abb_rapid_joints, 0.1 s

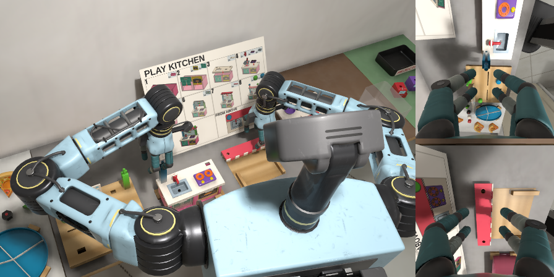R joints 71 28 -84 80 -106 84 36, 521 -119 75, 0 0 -100, -96 -27 0, 51, tips 19 -34 131, 19 34 131, -19 34 131, -19 -34 131. L joints 74 58 -73 124 82 -104 81, 389 219 193, -1 12 -99, -96 -28 -2, 28, tips 18 22 131, 19 -22 131, -19 -22 131, -19 22 131. Torso joints 705. Base. Camera -221 255 1109, 58 -16 -80, -18 -98 7
T_ROB_R: MoveAbsJ [71.2,28.1,-84.0,80.3,-105.7,84.3,36.1], vmax, fine, tool0;
T_ROB_R: g_MoveTo 51.4;
T_ROB_R: Set_thumb [18.6,-33.7,131.0];
T_ROB_R: Set_index [18.6,33.9,131.2];
T_ROB_R: Set_middle [-18.6,34.0,130.9];
T_ROB_R: Set_ring [-18.6,-34.1,131.3];
T_ROB_L: MoveAbsJ [73.9,57.8,-72.7,124.3,82.3,-104.2,80.7], vmax, fine, tool0;
T_ROB_L: g_MoveTo 28.3;
T_ROB_L: Set_thumb [18.4,22.2,131.3];
T_ROB_L: Set_index [18.6,-22.2,131.2];
T_ROB_L: Set_middle [-18.6,-21.5,131.0];
T_ROB_L: Set_ring [-18.6,21.5,131.0];
Set_torso [705.1];
Set_base [0.0,0.0,0.0];

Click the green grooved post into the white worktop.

T_ROB_R: MoveAbsJ [71.3,28.1,-84.0,80.3,-105.7,84.4,36.2], vmax, fine, tool0;
T_ROB_R: g_MoveTo 52.0;
T_ROB_R: Set_thumb [18.6,-34.0,131.1];
T_ROB_R: Set_index [18.6,34.3,131.3];
T_ROB_R: Set_middle [-18.6,34.5,130.7];
T_ROB_R: Set_ring [-18.6,-34.7,131.5];
T_ROB_L: MoveAbsJ [72.2,65.5,-70.7,122.2,83.2,-100.1,71.2], vmax, fine, tool0;
T_ROB_L: g_MoveTo 28.0;
T_ROB_L: Set_index [18.6,-21.6,130.7];
T_ROB_L: Set_middle [-18.6,-21.4,131.0];
Set_base [-0.2,0.1,0.0];
